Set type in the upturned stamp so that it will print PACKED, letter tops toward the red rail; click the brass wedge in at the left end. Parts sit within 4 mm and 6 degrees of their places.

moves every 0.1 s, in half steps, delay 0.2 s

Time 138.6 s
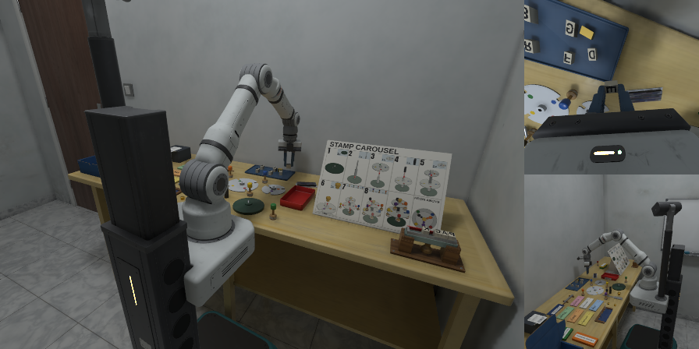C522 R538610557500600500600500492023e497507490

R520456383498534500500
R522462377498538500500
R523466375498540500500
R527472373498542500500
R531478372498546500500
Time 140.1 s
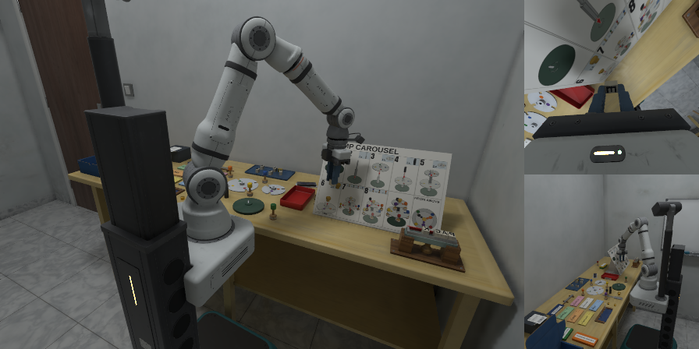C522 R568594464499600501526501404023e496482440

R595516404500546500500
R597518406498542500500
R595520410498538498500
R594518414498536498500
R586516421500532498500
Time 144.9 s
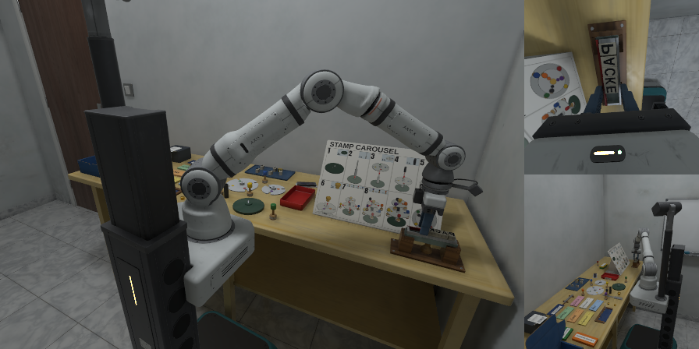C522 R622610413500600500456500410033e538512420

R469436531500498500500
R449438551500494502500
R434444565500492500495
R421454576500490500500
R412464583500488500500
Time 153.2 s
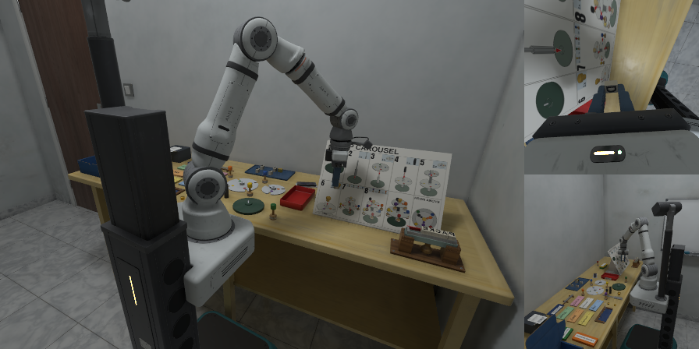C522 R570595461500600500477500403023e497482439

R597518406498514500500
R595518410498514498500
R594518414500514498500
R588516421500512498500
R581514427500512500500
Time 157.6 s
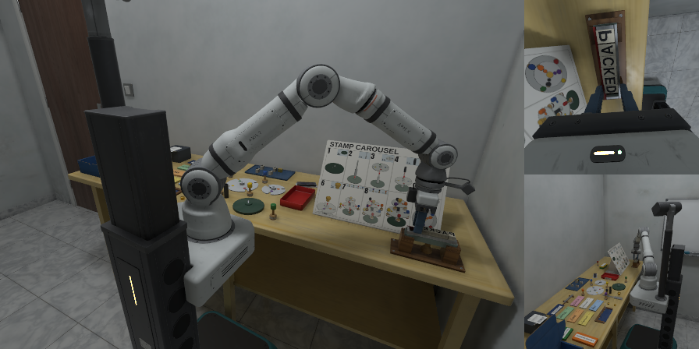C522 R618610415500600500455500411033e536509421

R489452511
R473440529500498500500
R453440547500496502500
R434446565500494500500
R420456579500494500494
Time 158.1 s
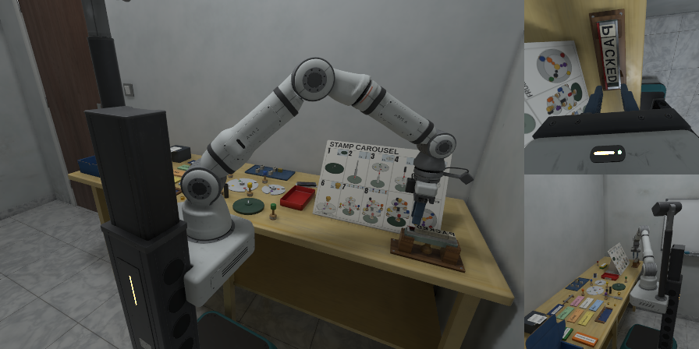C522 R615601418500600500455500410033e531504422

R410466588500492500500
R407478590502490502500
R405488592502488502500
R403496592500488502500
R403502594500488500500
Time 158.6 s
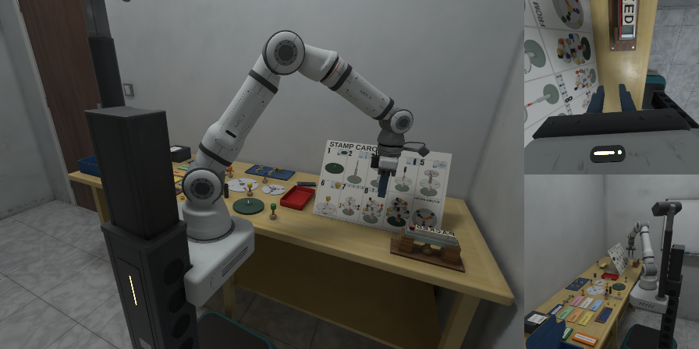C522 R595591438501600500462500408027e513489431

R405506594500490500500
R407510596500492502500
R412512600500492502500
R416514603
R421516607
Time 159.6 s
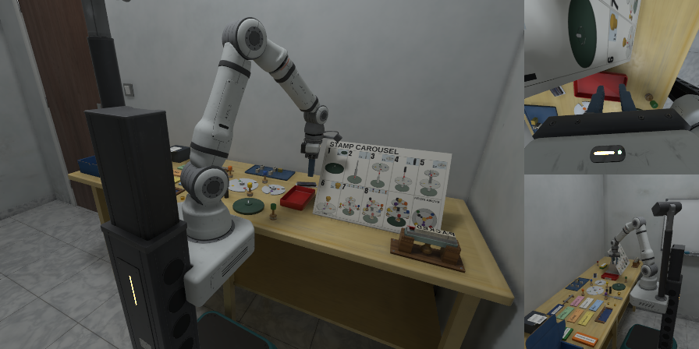C522 R550596491500600500473500404027e490481448

R465526628502514500500
R469526630502516500500
R473528631502518502500
R475528631502518502500
R479530631500518500500
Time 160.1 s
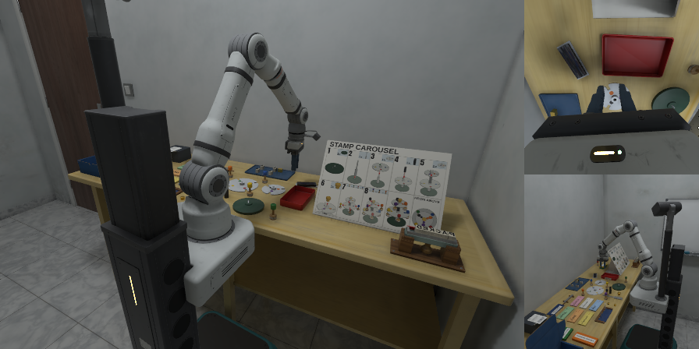C522 R539602524500600500462500407027e492488466

R481528631500516500500
R481530631502516500500
R483528624502514500500
R484526616502512500500
R487524604502512500500
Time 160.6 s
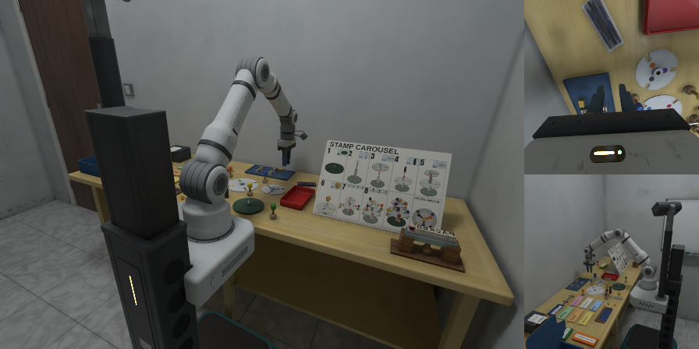C522 R533609558500600499448499414027e494504488

R491520585502510500500
R492516563
R496510541502504500500
R498504518
R498500504500500500500
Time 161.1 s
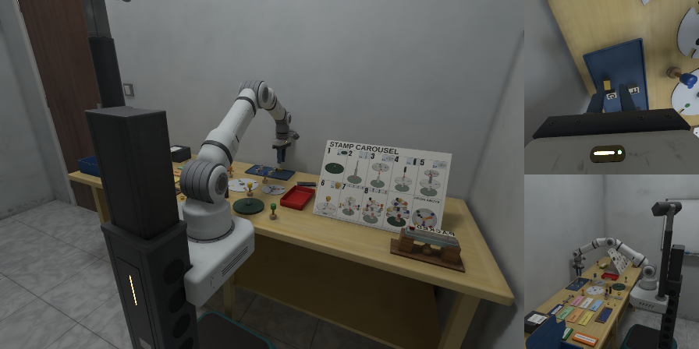C522 R530614582500600500441500419027e495522504

R500498500
hold
hold
hold
R500502500
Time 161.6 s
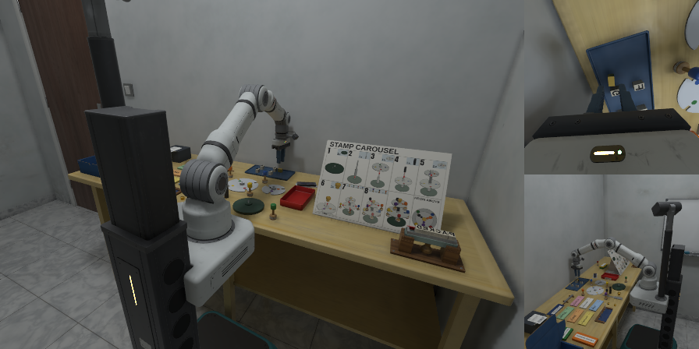C522 R529615585500600500440500420027e495524505

R502506502
R502514502
R500522500
R500532500
R500536500
R500534500
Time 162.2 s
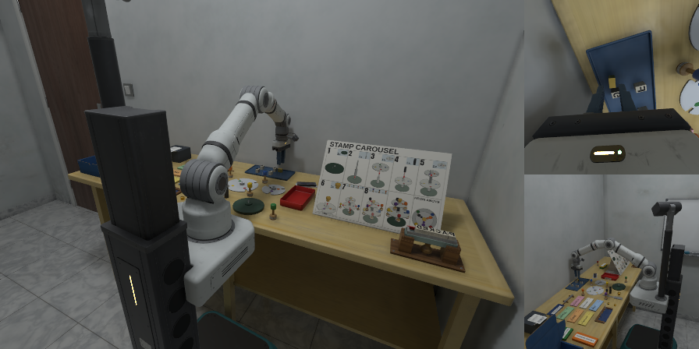C522 R530618585500600500440500420027e495526506

R500526500
R500518500
R500508500
hold
hold
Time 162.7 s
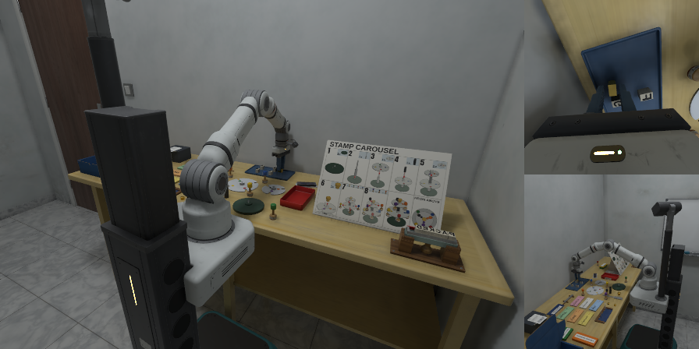C522 R530626585500600500440500420027e496529508

R500500500
R500500500500500500473
hold
hold
hold
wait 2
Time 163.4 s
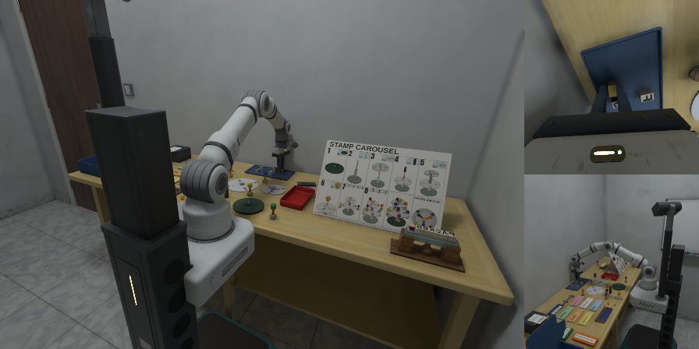C522 R530626585500600500440500420014e496529508

hold
R500498498
R500496496
R501494492
R502494484
R506498477
R506498475
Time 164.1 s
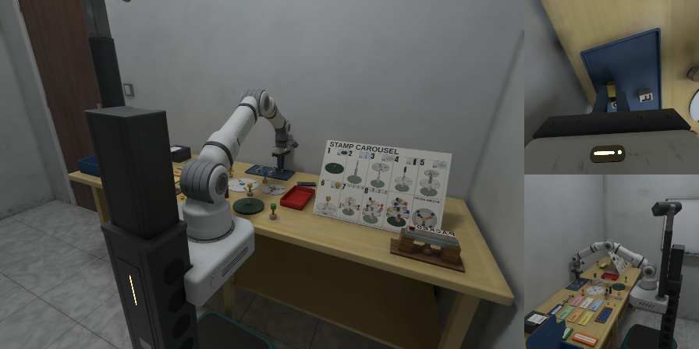C522 R530625584500600500440500420013e496528507

R506500477
R504502479
R503504488
R501504494500500500526
hold
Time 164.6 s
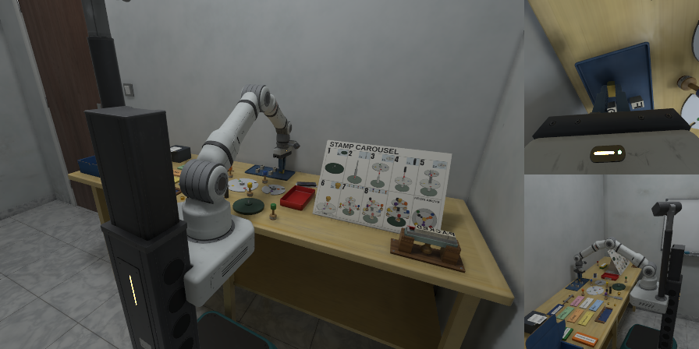C522 R531626579500600500440500420013e497524504

hold
hold
hold
hold
hold
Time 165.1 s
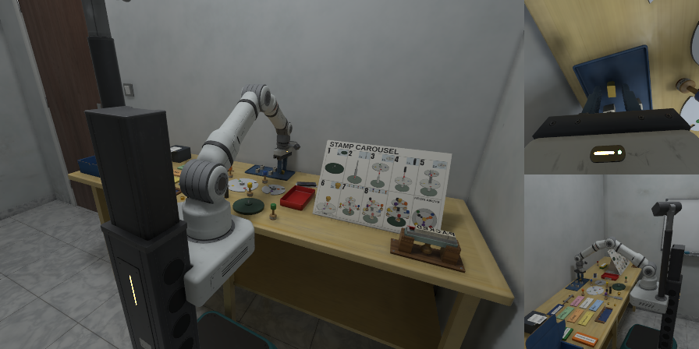C522 R531626578500600500440500420039e497524504

R500500500500498500500
R500500500500490500500
R500498500500474500500
R500498500500458500500
R500498500502440500500
R500500500502428500500
R500500498500424500500
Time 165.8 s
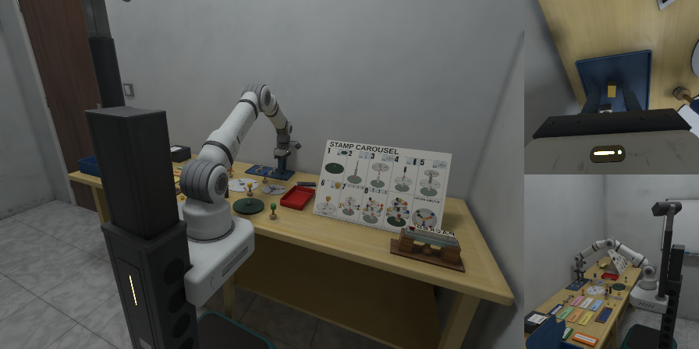C522 R531626578500600500455500411039e497524504

R498500498500422500500
R498500498500422500500
R498498496500422500500
R498498496500422500500
R498498496500424502500
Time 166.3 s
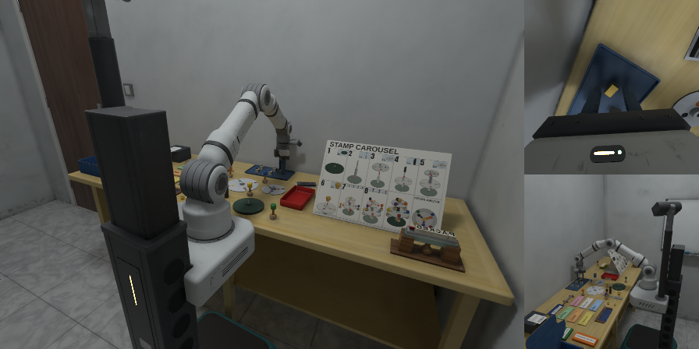C522 R531626578500600500522500402039e497523504

R498500496500434502500
R498500496500446500500
R498500498500466500500
R498500498500482500500
hold
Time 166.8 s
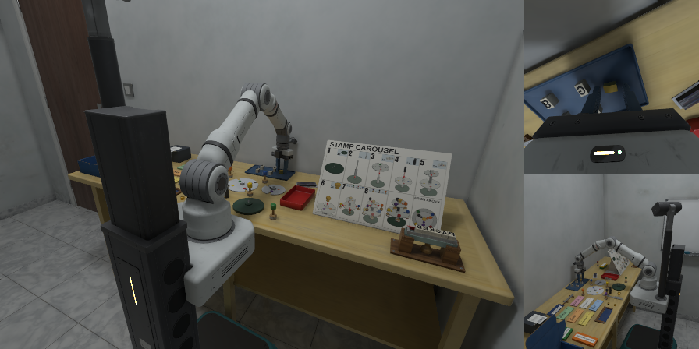C522 R531626577500600500575500434039e496522504

hold
R500498500
hold
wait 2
R502500502500500500493
R502500502500500500461
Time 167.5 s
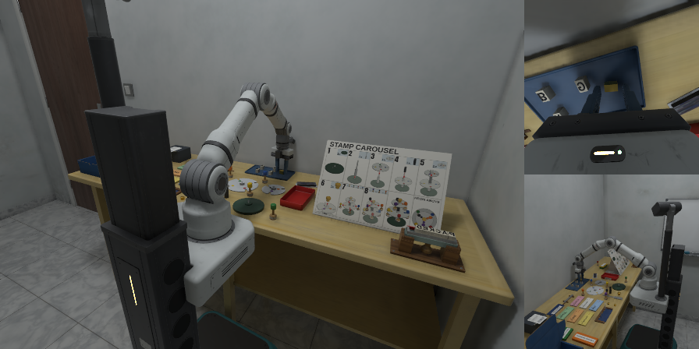C522 R530626577500600500580500440039e496522503

hold
R500500500
hold
R500498500
R500486502
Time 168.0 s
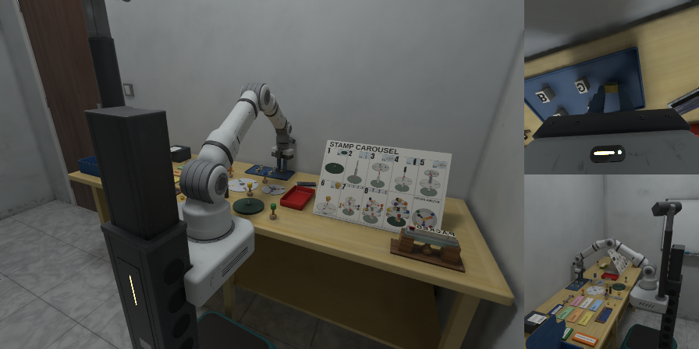C522 R531626577500600500580500440023e496523504

R500470500
R501454492
R504444478500504500500
R510438457500508500500
R515436434500510500500
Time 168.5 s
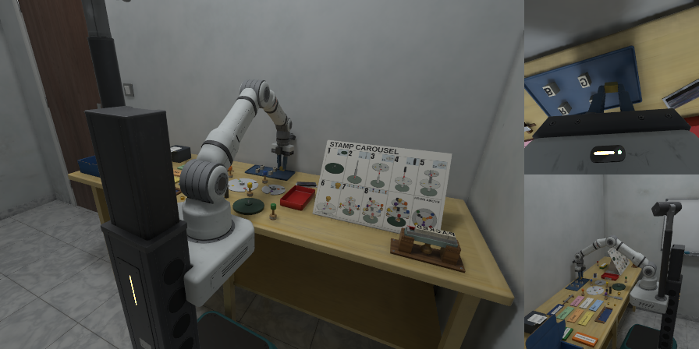C522 R531619576500600500580500440023e496520502

R521436411500514500500
R525438395500518500500
R526444385498520500500
R528452381498522500500
R530460378498524500500
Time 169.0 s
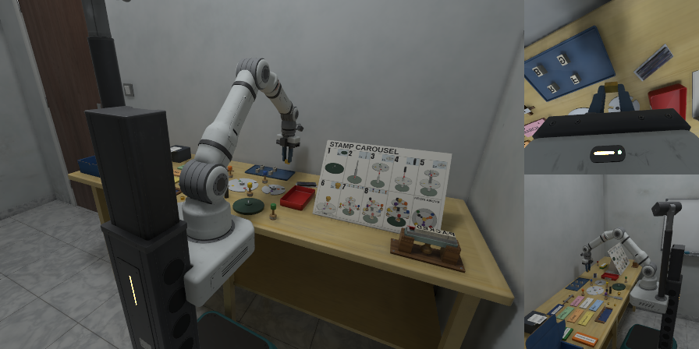C522 R536603555500600501572501430023e495503486

R531464374498526500500
R533470374498528500500
R535474374498530500500
R539480373500530500500
R541482373500532500500
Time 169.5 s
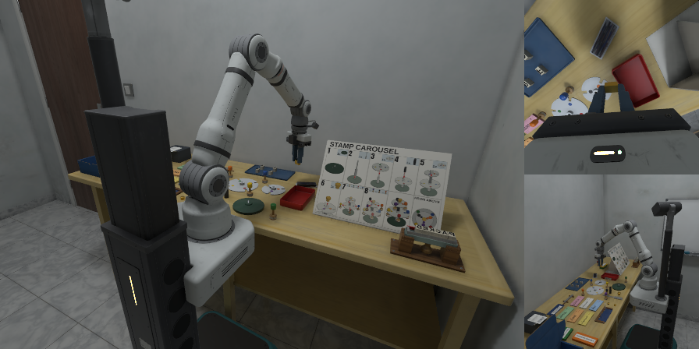C522 R544594522500600501553501415023e492488465

R545488373498534500500
R549492374498534500500
R556496378498534500500
R562500381498534500500
R569506386498536498500
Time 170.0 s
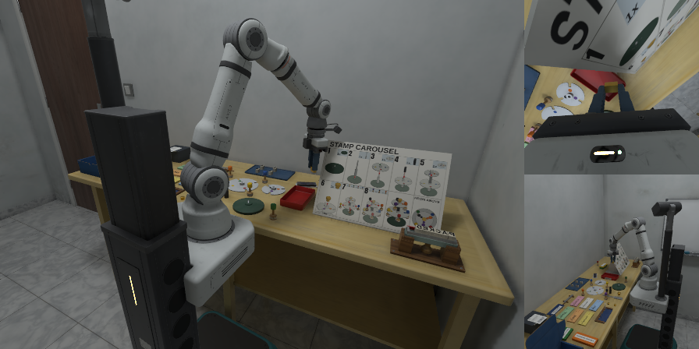C522 R555591489499600501526501404023e490481447

R575512388498536498500
R581514391498536500500
R586518397498534500500
R590522400498532500500
R592522402500532498500
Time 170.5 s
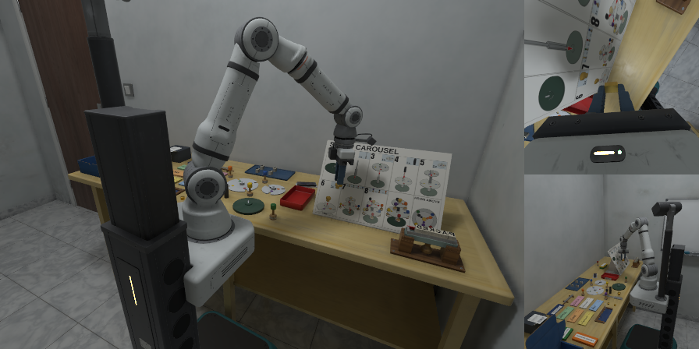C522 R573593460499600501494501400023e498483438

R594522402500530498500
R593522406498526500500
R591524410498524500500
R586522417500522498500
R577520426500518498500
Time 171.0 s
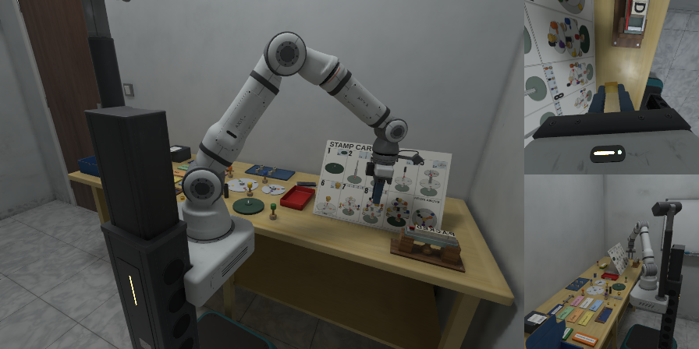C522 R596598435499600500468500405023e516491430

R564516437498512498500
R549512453498508500500
R535508466500506500500
R518504484
hold
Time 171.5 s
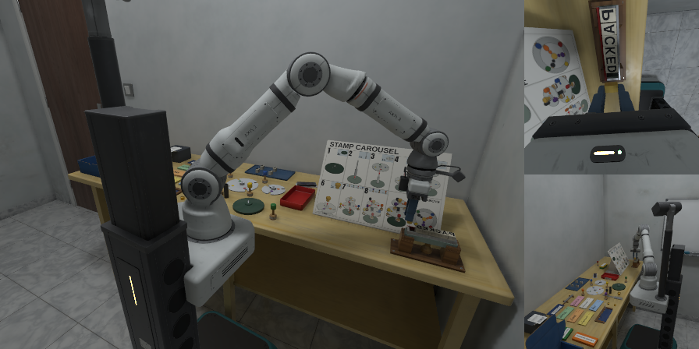C522 R613602418499600500457500410023e530502423

R500498500
hold
hold
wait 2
R500500500
R500502500500502500500
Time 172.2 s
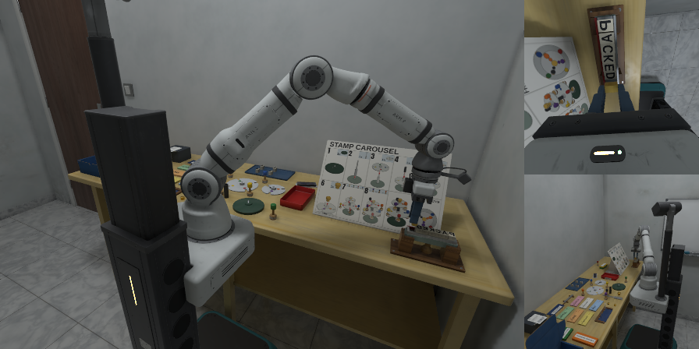C522 R615603417500600500456500410023e532504422

R500506500
R502510500
R502512500
R500516500
R498518500
R500518500
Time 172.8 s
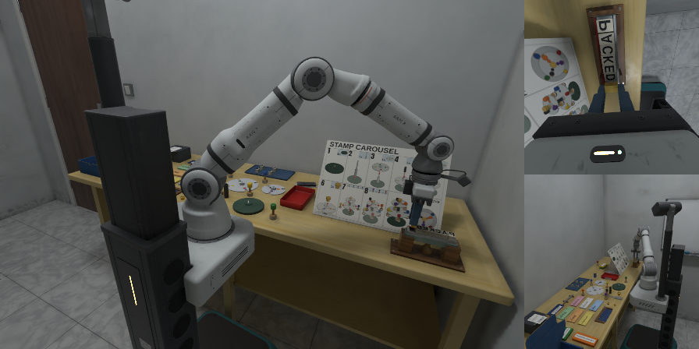C522 R615605417500600500455500411023e532505422

R500516500
R500516500
R500516500
R500516500
R500522500
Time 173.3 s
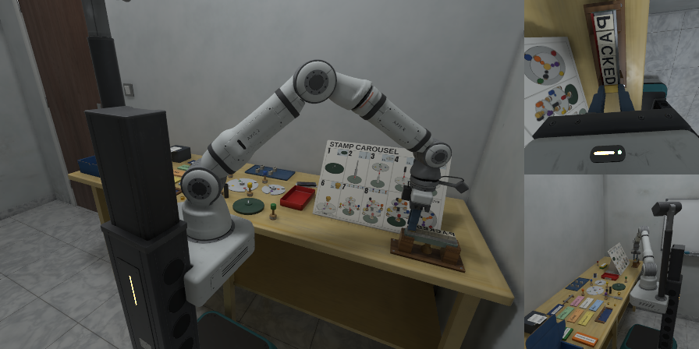C522 R615609417500600500455500411023e534506422

R500526500
R500528500
hold
hold
R502524498
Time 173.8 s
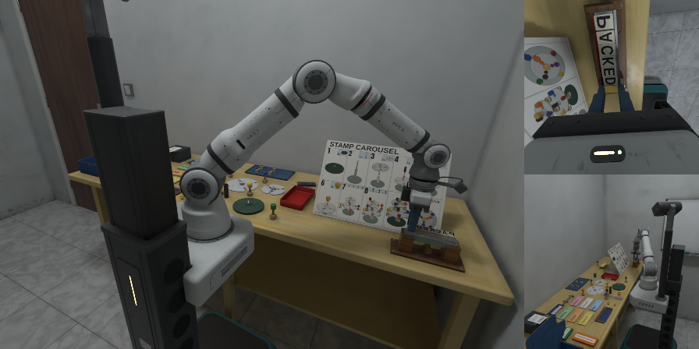C522 R615610417501600500455500411023e534507422

R502520498
R502512498
R502506498
R502502498
R502500498
R502498498
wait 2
R500500500
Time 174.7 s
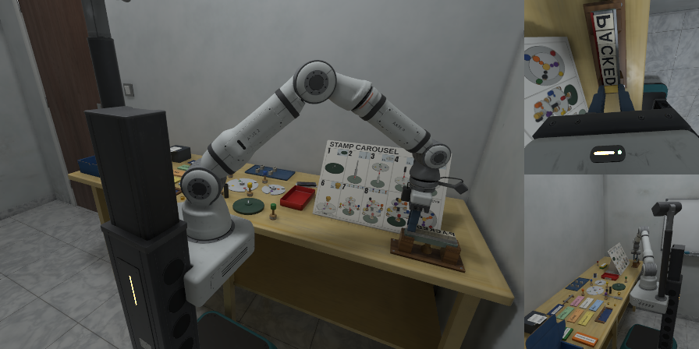C522 R615610417500600500455500411023e534507422

hold
hold
hold
R500500500500500500511
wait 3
R500496500
R502484498
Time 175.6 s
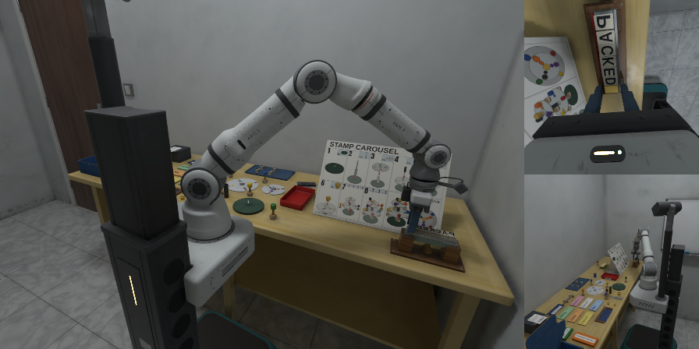C522 R615610417500600500455500411034e534506422

R504468498
R508450495
R510438495500500500540
R512428495500500500540
R514422495500500500540
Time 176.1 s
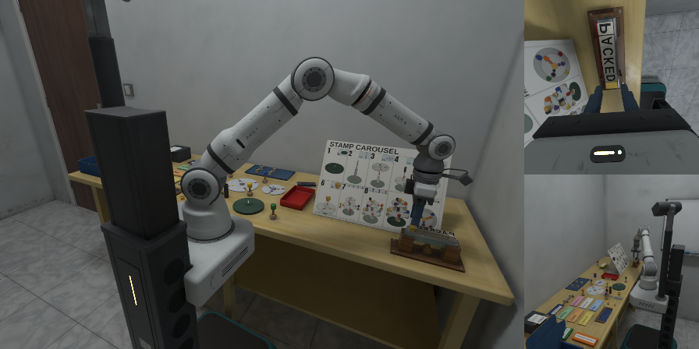C522 R616602416500600500455500411034e532505422

R515418492500500500540
R513424493500500500540
R513430493500500500540
R512440495500500500540
R510456495500500500535
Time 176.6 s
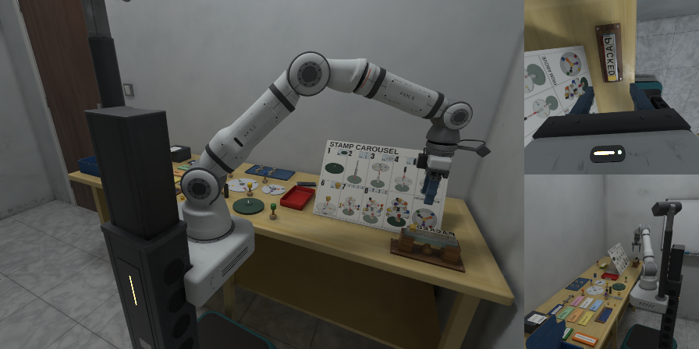C522 R619582414500600500455500411071e529502421

R506472497
hold
hold
R500500500
hold
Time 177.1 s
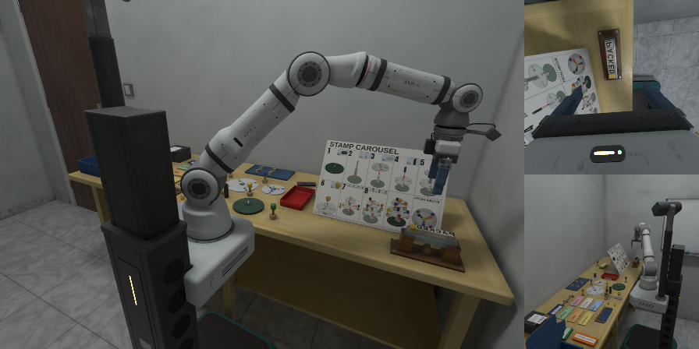C522 R621573414500600500455500411110e529502421

hold
hold
hold
hold
hold
